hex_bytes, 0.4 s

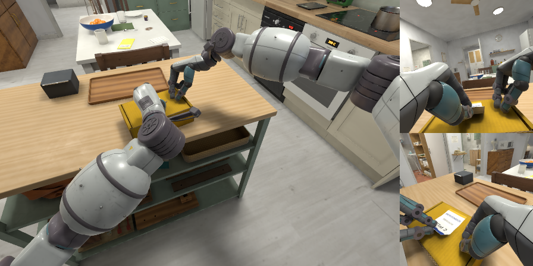R -91 424 604, -33 82 -47, -81 0 58, 0, tips 23 46 153, 25 70 155, 8 55 93. L -151 401 524, -5 70 71, 61 59 -54, 0, tips 22 -46 153, 26 -62 154, 9 -56 79. Base. Camera 516, 0 72 69, 100 0 0

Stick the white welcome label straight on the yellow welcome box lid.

800800800800800800FFF8008008008008008008008008007EC82580F87C82082AFFF8007F4800800800800800800800800800800
